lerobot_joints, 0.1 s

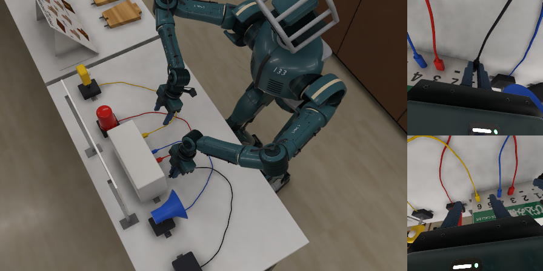R joints 107 39 -109 113 74 -73 82, 496 -149 140, 42 -4 -91, 9 100 0, 64. L joints 97 18 -113 85 -105 59 -110, 576 53 61, 41 -4 -91, 9 100 0, 11. Torso joints 324. Base. Camera 861 633 1557, -28 -38 -88, -82 58 1
{"right_j1.pos": 107.1, "right_j2.pos": 39.4, "right_j3.pos": -108.6, "right_j4.pos": 113.1, "right_j5.pos": 74.0, "right_j6.pos": -73.4, "right_j7.pos": 81.9, "right_grip.pos": 58, "left_j1.pos": 97.5, "left_j2.pos": 17.9, "left_j3.pos": -113.3, "left_j4.pos": 85.2, "left_j5.pos": -105.2, "left_j6.pos": 59.0, "left_j7.pos": -110.4, "left_grip.pos": 10, "t1.pos": 323.9, "forward.pos": 0.0, "left.pos": 0.0, "turn_left.pos": 0.0}

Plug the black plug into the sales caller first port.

{"right_j1.pos": 107.1, "right_j2.pos": 39.4, "right_j3.pos": -108.6, "right_j4.pos": 113.1, "right_j5.pos": 74.0, "right_j6.pos": -73.4, "right_j7.pos": 81.9, "right_grip.pos": 58, "left_j1.pos": 97.4, "left_j2.pos": 17.8, "left_j3.pos": -113.3, "left_j4.pos": 84.9, "left_j5.pos": -105.1, "left_j6.pos": 58.9, "left_j7.pos": -110.7, "left_grip.pos": 0, "t1.pos": 323.9, "forward.pos": 0.0, "left.pos": 0.0, "turn_left.pos": 0.0}
